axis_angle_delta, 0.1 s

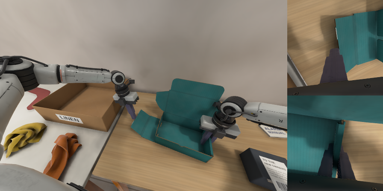R 488 -178 16, 0 0 -100, -3 -100 0, 10. L 484 221 55, 0 -27 -96, -3 -96 27, 0. Base. Camera 150 31 511, 74 28 -61, 36 -93 0

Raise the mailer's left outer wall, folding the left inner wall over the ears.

right position: 0.0 0.3 0.0; rotation: 0.94 -0.11 0.32 0.3; gripper: 0.9
left position: -0.1 -2.0 1.1; rotation: -0.97 -0.22 0.08 10.2
base: 0.0 0.0 0.0
